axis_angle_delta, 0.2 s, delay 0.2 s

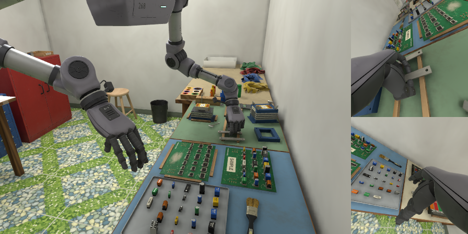R 219 -351 1000, 0 0 -100, 100 0 0, 96, tips 15 -12 123, 26 105 124, 5 106 125, -16 106 122, -40 102 103. L 300 286 785, 1 -3 -100, -58 82 -3, 7, tips 15 -29 108, 22 -60 109, 5 -43 74, -11 -40 66, -27 -38 59. Base. Camera 590 -708 1316, -48 78 -40, 86 51 -2

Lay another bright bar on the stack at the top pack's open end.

right thumb: 0.0 0.0 0.0
left position: 0.0 0.0 0.0; gripper: 0.0; thumb: 0.1 -0.8 -0.3; index: -0.1 0.9 -0.4; middle: 0.0 0.0 -0.5; ring: 0.0 0.0 -0.4; little: 0.0 0.0 -0.4
base: 0.0 0.0 0.0
